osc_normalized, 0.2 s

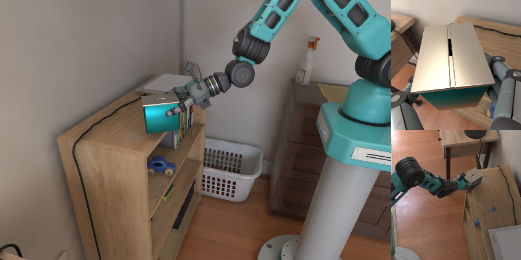R 616 259 349, 81 40 -43, 44 -90 0, 64, tips 0 -43 122, 19 35 123, 0 36 123, -19 36 123. Camera 362 898 638, 23 -85 -47, -96 -28 4

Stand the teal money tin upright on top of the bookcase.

[0.265, 0.009, -0.015, 0.016, -0.026, -0.031, 0.06, 0.000, 0.000, 0.000, 0.000, 0.000, 0.000, 0.000, 0.000, 0.000, 0.000, 0.000, 0.000]
